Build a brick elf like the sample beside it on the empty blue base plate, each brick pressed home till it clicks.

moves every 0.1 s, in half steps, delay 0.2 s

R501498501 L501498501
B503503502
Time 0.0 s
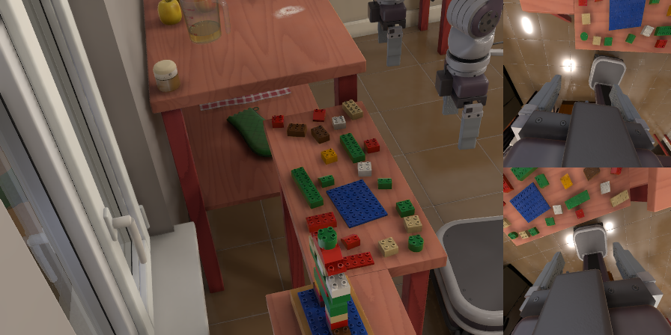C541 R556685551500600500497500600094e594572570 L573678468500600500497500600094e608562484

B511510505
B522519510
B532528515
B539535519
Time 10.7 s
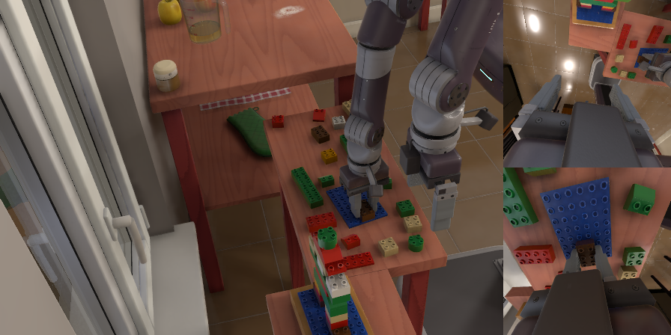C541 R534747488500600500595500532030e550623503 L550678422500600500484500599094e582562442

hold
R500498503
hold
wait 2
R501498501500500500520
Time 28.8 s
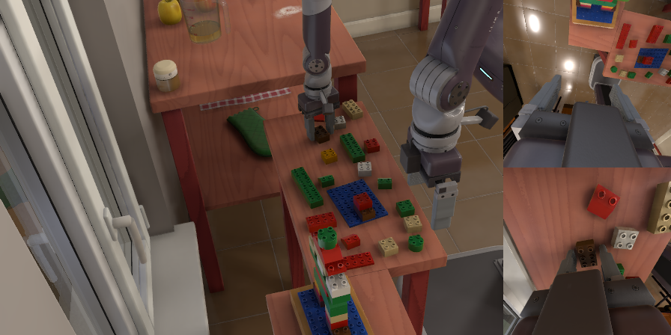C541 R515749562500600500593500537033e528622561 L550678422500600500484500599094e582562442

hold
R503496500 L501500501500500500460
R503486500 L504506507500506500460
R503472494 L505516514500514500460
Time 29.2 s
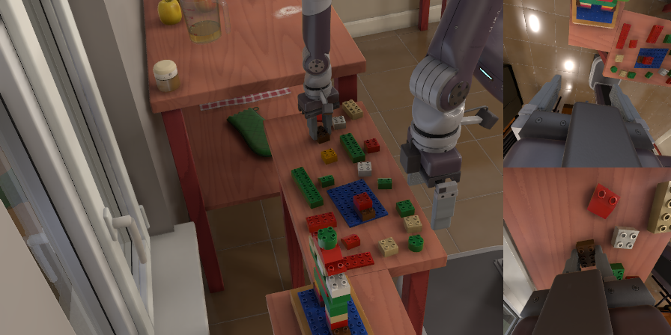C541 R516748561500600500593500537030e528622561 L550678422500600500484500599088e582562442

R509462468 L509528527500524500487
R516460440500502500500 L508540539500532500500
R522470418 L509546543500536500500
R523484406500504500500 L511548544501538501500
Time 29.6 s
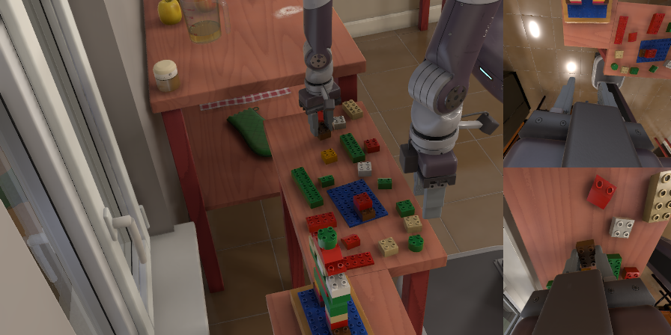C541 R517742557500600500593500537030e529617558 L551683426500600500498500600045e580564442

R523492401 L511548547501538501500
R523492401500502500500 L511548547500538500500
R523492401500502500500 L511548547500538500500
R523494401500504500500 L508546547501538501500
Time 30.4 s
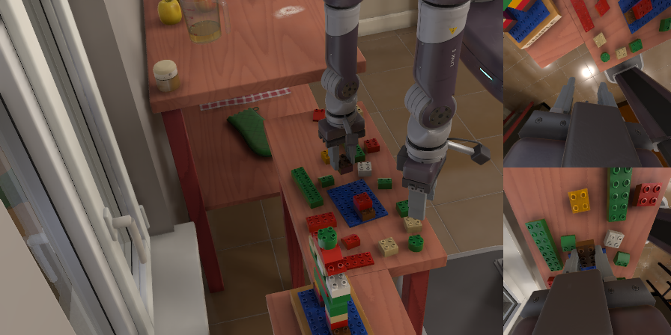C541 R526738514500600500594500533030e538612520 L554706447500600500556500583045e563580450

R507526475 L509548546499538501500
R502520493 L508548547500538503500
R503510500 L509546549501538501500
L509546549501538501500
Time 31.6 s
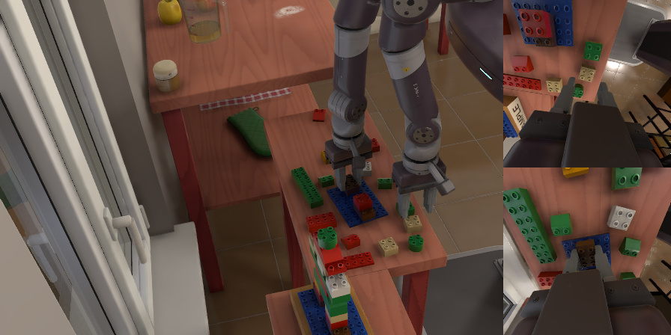C541 R528744507500600500595500532030e540618515 L558739475500600500599500514045e550612477

L501508499501504501500
hold
hold
L501498501
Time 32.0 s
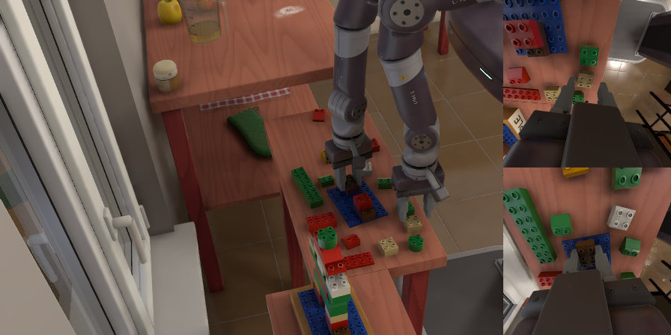C541 R528744507500600500595500532030e540618515 L558741475500600500600500509045e550615477

hold
R501502501 L499508501
R501506501 L496518501499498501500
R501506501 L497524500
R501506501 L500524500
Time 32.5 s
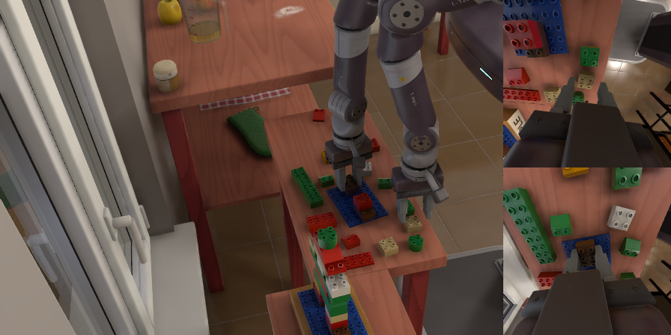C541 R528745507500600500595500532030e540619515 L558743475500600500600500510045e549617478

R501508501 L503518500
R503510500 L503512500
R503514500 L501506501
R501518501 L500502500500500500460
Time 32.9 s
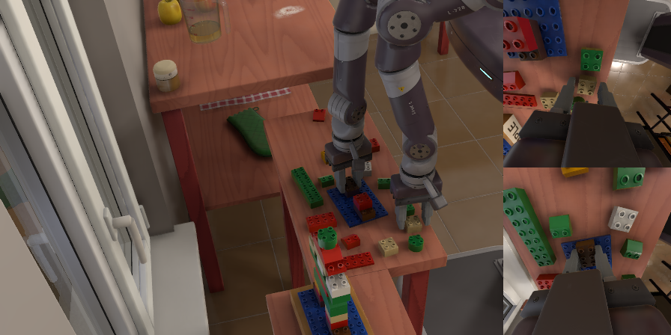C541 R528746507500600500595500532030e540620515 L558748475500600500599500510045e549621478

R501518501 L500500500500500500460
R501520501e506520503 L500500500500500500469
hold
hold
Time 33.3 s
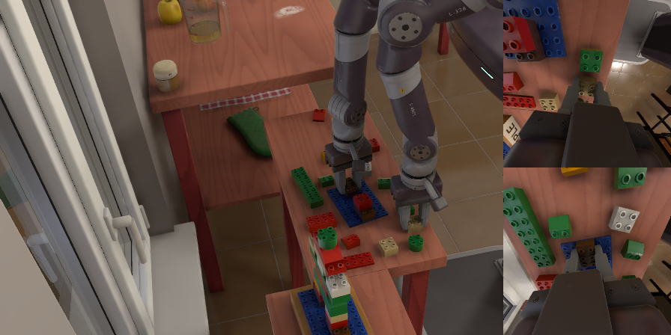C541 R528747507500600500595500532030e540621515 L558748475500600500599500510030e549622478

R503510500
R503500500
R501498501
hold
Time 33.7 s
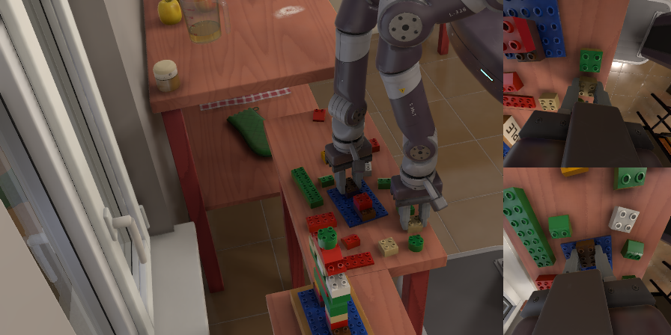C541 R528747507500600500595500532030e541621515 L558748475500600500599500510030e549622478

R503498500
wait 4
R501496499
hold
hold
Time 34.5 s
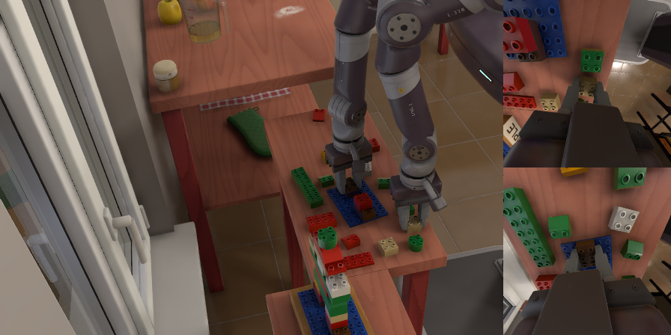C541 R528747507500600500595500532030e541621515 L558748475500600500599500510030e549622478

hold
R501500501500500500514
hold
hold
hold
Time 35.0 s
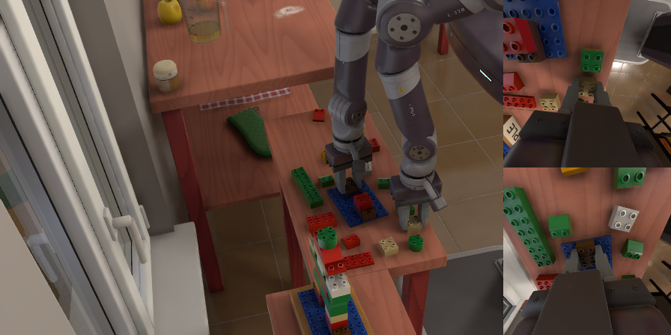C541 R528747507500600501595500532044e541621515 L558748475500600500599500510030e549622478

R501490501
R501478501
R508460512499502501500
R517444531499504501500
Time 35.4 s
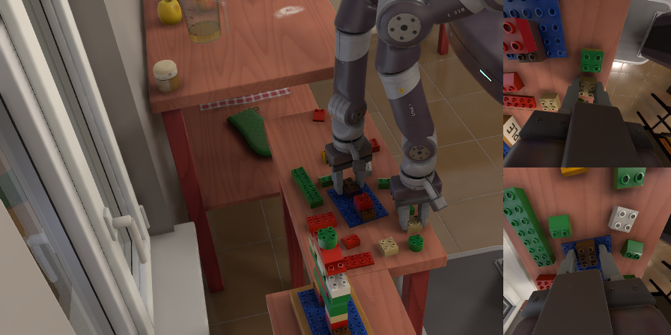C541 R528745507500600500595500532044e541619515 L558748475500600500599500510030e549622478

R527446554500506500500 L501494501
R539464575501508499500 L501482501
R545482589501508499493 L490466507500498500500
R547492593501508499500 L471450518500492500500
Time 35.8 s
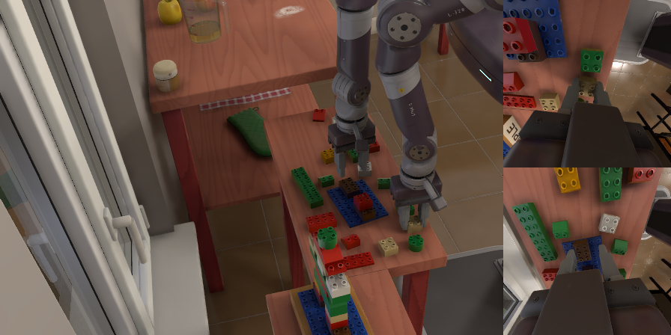C541 R532735515499600500596501529044e541608522 L558747475500600500599500510030e549620478

R547498593500506500500 L451444529500486500500
R547506590500506500500 L439446537500482500500
R539516575501506499500 L432454541500482500500
R529528555503506500500 L432464541500482500500
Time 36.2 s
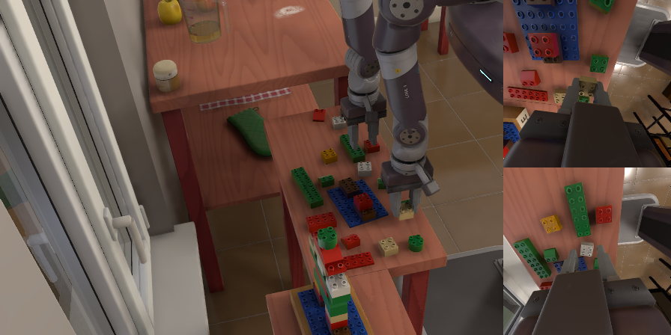C541 R542734535500600499597500524037e538607536 L550737479499600500598501518030e551608481

R518532532 L439480534500484500500
R509526513500502500500 L449500527500488500500
R504514502500502500500 L468512518500492500500
L488516508
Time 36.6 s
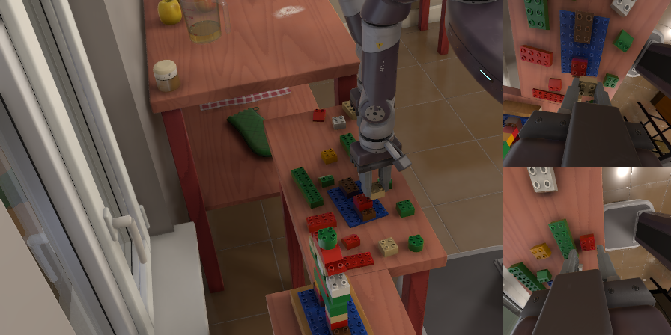C541 R547740545500600500598500520037e535614543 L536731488500600500595500530030e549606485

R501500499 L499512501
L503506497
hold
hold
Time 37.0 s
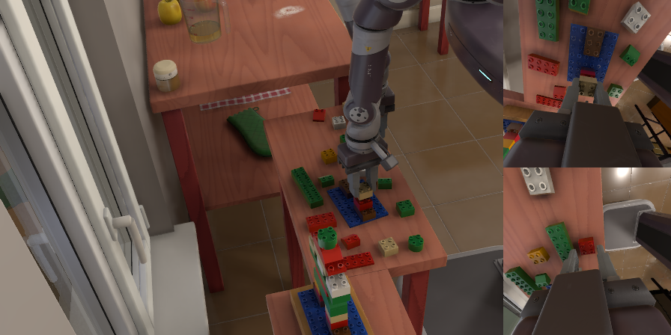C541 R547741545500600500598500520037e535615543 L532734489500600500595500532030e549609485

hold
R503498500
hold
L503496500
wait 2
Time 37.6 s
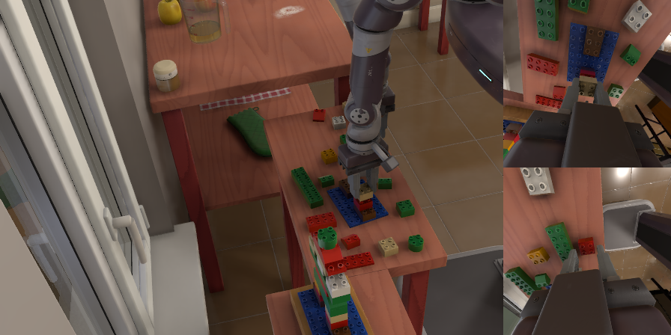C541 R547741545500600500598500520037e535615543 L533734489500600500595500532030e549608485

hold
R501510499 L501504499
R501520499 L501508499
R501524499 L501508499
R500524500 L500508500
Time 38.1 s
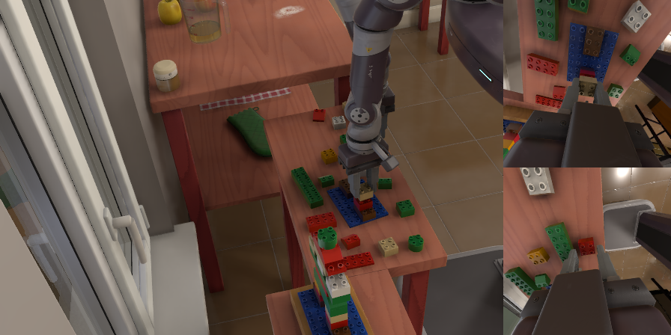C541 R547743545500600500598500520037e534617543 L533734489500600500595500532030e548609485

R503520500 L500510500
R503514500 L503512500
L503518500
R499502499 L503524500
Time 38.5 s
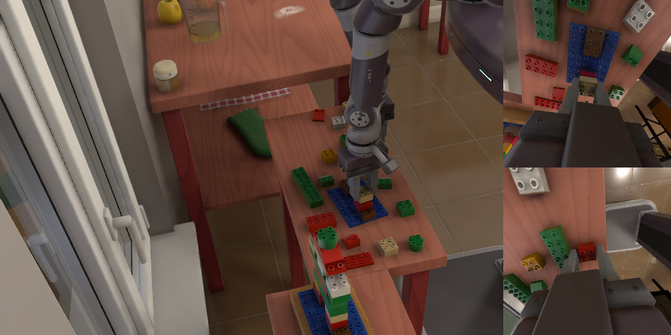C541 R547748545500600500598500520037e534622543 L533736489500600500595500532030e548611485

hold
hold
R497500500500500500463
hold
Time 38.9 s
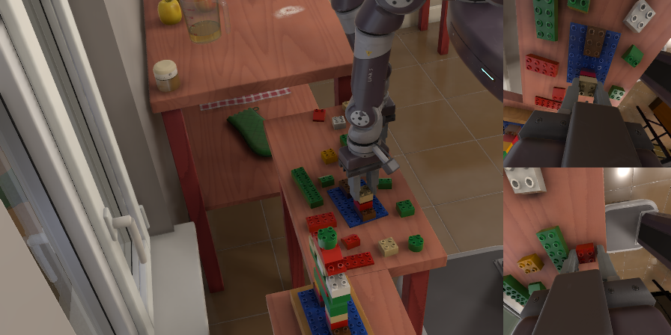C541 R547748545500600500598500520037e534622542 L533736489499600499595501532030e548611485

hold
hold
hold
L503516500
L503508500
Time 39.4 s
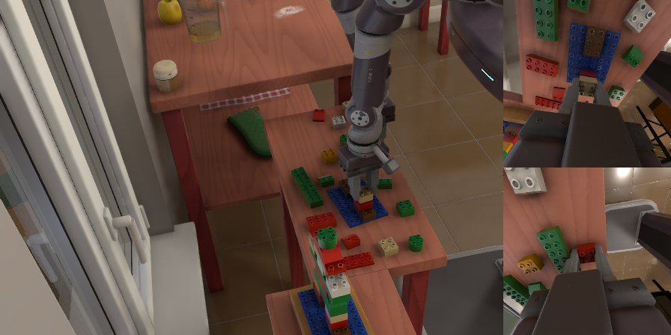C541 R547748545500600500598500520030e534622543 L533736489499600499595501532030e548611485

L503506500
hold
hold
hold
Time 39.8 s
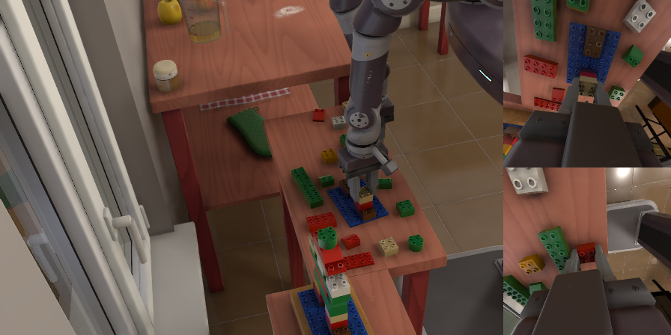C541 R547748545500600500598500520030e534622543 L532736489500600500595500532030e548611485

L503500500501500501515
hold
hold
L501498499
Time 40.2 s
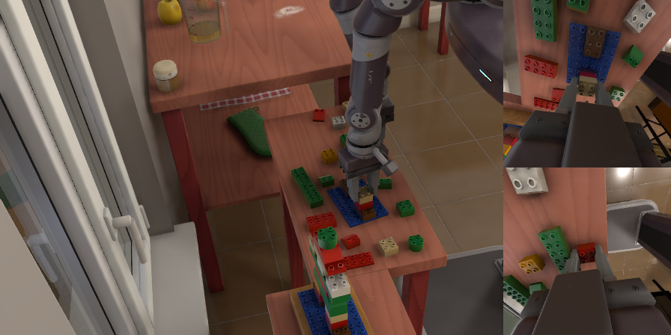C541 R547748545500600500598500520030e534622543 L533736489500600500595500532045e548611485

L503490497
L503476494
R503492500 L506468483500492500500
R503478500 L513468464500476500500
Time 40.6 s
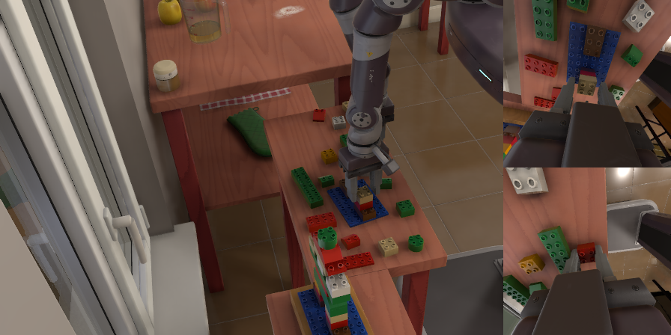C541 R547748545500600500598500520030e534622543 L533734489500600500595500532045e549609485

R498460489 L518476448500466500500
R489442470501496499500 L520484441500462500500
R478442447501494499500 L520490439500462500500
R470462425500492500500 L521496437499462499500
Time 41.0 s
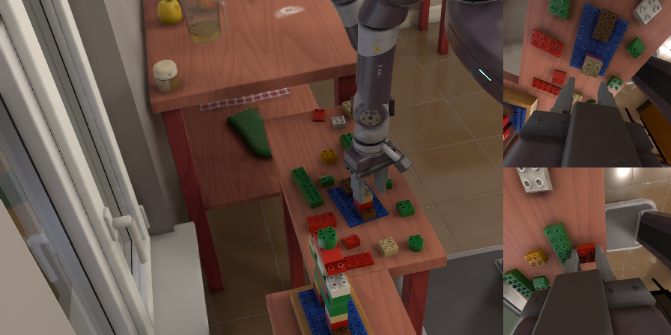C541 R546740543500600500598500521030e536614540 L536729479499600501585500552045e549603477

R463482412500492500500 L521498437500462500500
R459494407500492500500 L521498437500462500500
R459498407497492500500 L523498439500462500500e494496446
R460500409497492500500 L523498439500462500500e490498444
